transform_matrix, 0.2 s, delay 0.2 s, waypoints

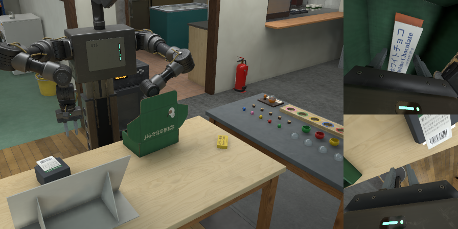R 446 -300 170, 0 0 -100, -9 -100 0, 30. L 451 102 36, 0 0 -100, -99 -15 0, 72. Base. Camera 1829 -530 916, -78 44 -44, 49 87 0
right matrix: 0.996 -0.086 -0.004 0.446 -0.086 -0.996 0.002 -0.300 -0.004 -0.001 -1.000 0.170; gripper: 0.030
left matrix: 0.145 -0.989 0.000 0.451 -0.989 -0.145 -0.002 0.102 0.002 0.001 -1.000 0.036; gripper: 0.072
base: 0.000 0.000 0.000

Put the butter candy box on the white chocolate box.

right matrix: 0.996 -0.086 -0.003 0.446 -0.085 -0.996 0.001 -0.299 -0.003 -0.001 -1.000 0.171
left matrix: 0.150 -0.989 0.002 0.451 -0.989 -0.150 -0.001 0.102 0.002 -0.001 -1.000 0.051
